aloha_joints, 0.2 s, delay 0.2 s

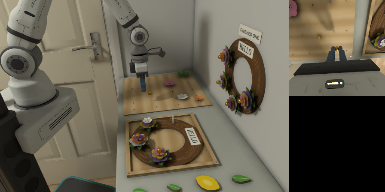R joints 58 27 126 0 27 7, 280 -356 77, 0 -1 -100, -91 -41 0, 13. Torso joints 526. Base. Camera -473 -663 499, 81 33 -50, 33 -94 -8
[1.018, 0.465, 2.198, -0.002, 0.471, 0.127, 0.11, 0.526, 0.000, 0.000, 0.000]

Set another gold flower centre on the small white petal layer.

[1.270, 0.463, 2.192, -0.008, 0.481, -0.119, 0.00, 0.526, 0.000, 0.000, 0.000]
